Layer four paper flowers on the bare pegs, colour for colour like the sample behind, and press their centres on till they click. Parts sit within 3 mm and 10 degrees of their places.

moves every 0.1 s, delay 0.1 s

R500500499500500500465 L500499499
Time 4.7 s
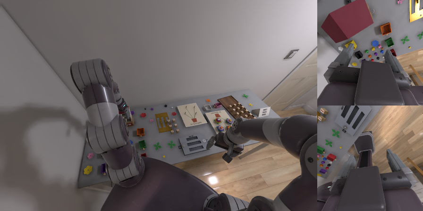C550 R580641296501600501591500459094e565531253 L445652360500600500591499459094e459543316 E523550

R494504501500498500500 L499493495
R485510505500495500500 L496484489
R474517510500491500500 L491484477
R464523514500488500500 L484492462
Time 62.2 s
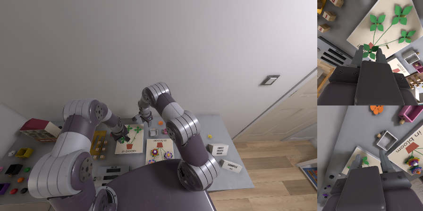C550 R488689367500600500574500433054e507575331 L448690336499600500577501564039e448570304 E483550

R545497509 L529504528501490499500
R543497509 L519508519501492499500
R537498507 L510508509501495499500
R528498505 L503504503
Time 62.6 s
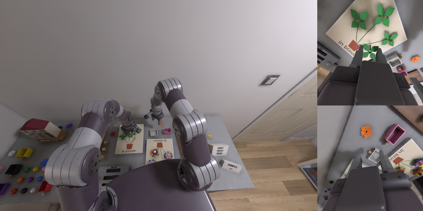C550 R506688371500600500574500433054e518573335 L457693344499600500569501572039e454575308 E483550

R518498502
hold
hold
hold
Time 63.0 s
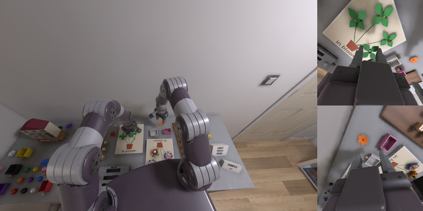C550 R510688372500600500574500433054e521572335 L457693345500600500569500573039e454575308 E483550

hold
hold
L499500499
R499499499
hold
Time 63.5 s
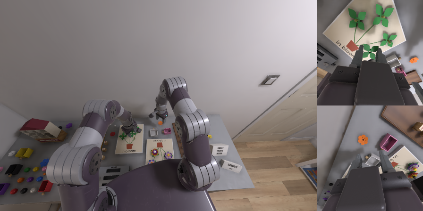C550 R510688372500600500574500433054e520572335 L457693345500600500569500573039e454576308 E483550

hold
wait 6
L504504495
L507509491
L506510491
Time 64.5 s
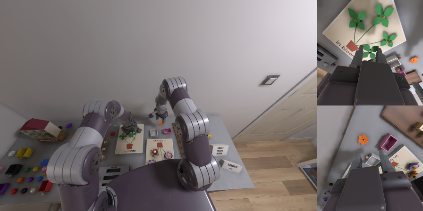C550 R510688372500600500574500433054e520572335 L458695344500600500569500573039e455577309 E483550

L504509494
L502507497
L501505499
L500502499
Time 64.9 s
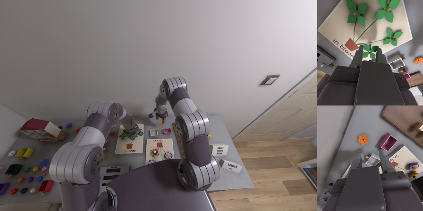C550 R510688372500600500574500433054e520572335 L459699342500600500569500573039e456579309 E483550

L500500499
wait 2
L500500499
L500502499
L500503498
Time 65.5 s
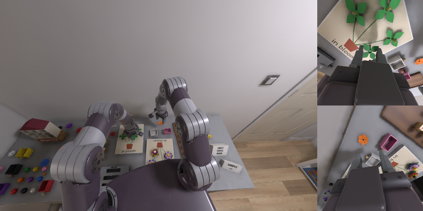C550 R510688372500600500574500433054e520572335 L459699342500600500569500573039e456580310 E483550

L500503498
L500504499
L500506499
L500511499
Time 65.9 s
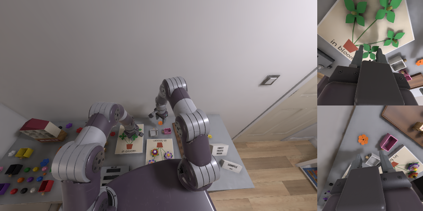C550 R510688372500600500574500433054e520572335 L459701342500600500569500573039e456582310 E483550

L500515499
L500512499
L500507499
hold
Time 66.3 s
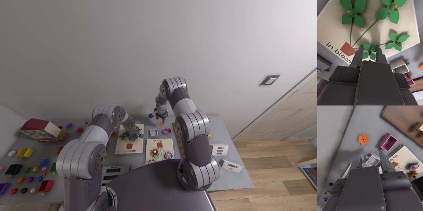C550 R510688372500600500574500433054e520572335 L459707342500600500569500573039e456586312 E483550

L500500499
hold
hold
L500499499500500500519
hold
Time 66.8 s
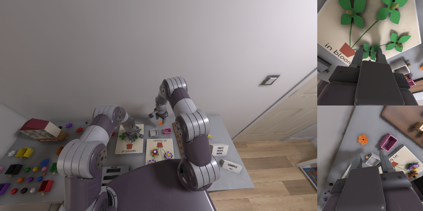C550 R510688372500600500574500433054e520572335 L459707342500600500569500573047e456586312 E483550

hold
hold
L500493499
L500481499
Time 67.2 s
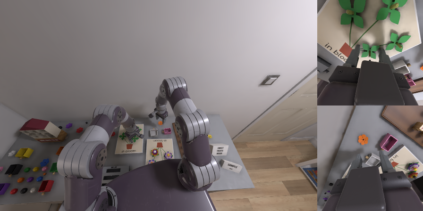C550 R510688372500600500574500433054e520572335 L459706342500600500569500573058e456586311 E483550

R494499495 L496469497
R484499489501498501500 L491460493
R472499481501496501500 L480465487
R462498475500495500500 L466479479
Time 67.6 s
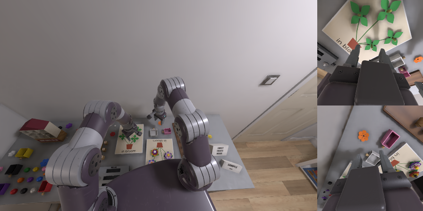C550 R503688368499600501576501435054e516572333 L455692339500600501569500572058e452572306 E483550

R456499471500494499500 L457491475
R454499471500494500500 L455497474
R454499471500494501500 L455499473
R454499471500494501500 L456499473
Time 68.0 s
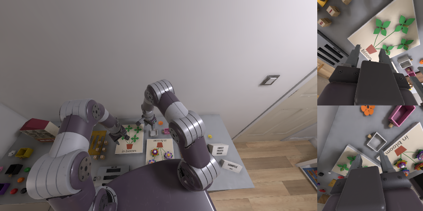C550 R484688356500600501582500442054e503571326 L436690329501600501569499572058e440568301 E483550

R454499471500494500500 L456499472
R455499471499494500500 L456499472
R455500471499494501500 L455498473
R455499471500494501500 L455498473
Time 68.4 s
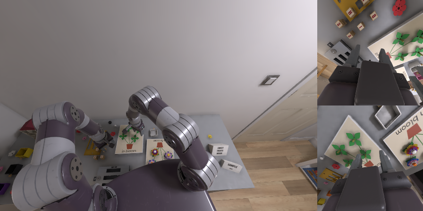C550 R464688344501600500587500450054e491573317 L417689318501600501569499572058e427566295 E483550

R455499471500494501500 L455498473
R455499471500494501500 L456499473
R456500472499494501500 L456499473
R459499474499495501500 L456498473
